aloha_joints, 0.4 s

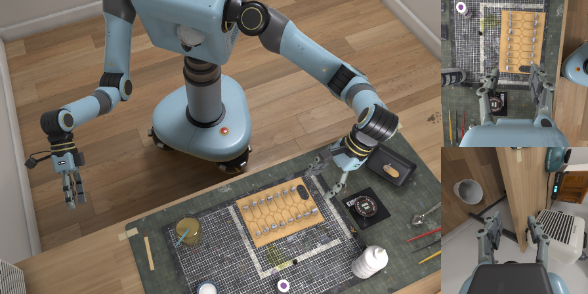R joints 62 -14 79 12 -78 -114, 776 -36 805, 68 44 -59, 50 33 81, 52. L joints 54 72 82 86 -107 134, 509 576 884, 35 -28 -89, -70 -71 -5, 60. Torso joints 176. Camera 991 505 1788, -47 -20 -86, -37 93 -2
[0.939, 1.249, 1.424, 1.500, -1.870, 2.347, 0.57, 1.082, -0.244, 1.374, 0.210, -1.364, -1.988, 0.50, 0.176]

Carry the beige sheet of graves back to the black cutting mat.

[0.945, 1.247, 1.423, 1.500, -1.877, 2.349, 0.57, 1.083, -0.244, 1.374, 0.211, -1.365, -1.988, 0.50, 0.176]
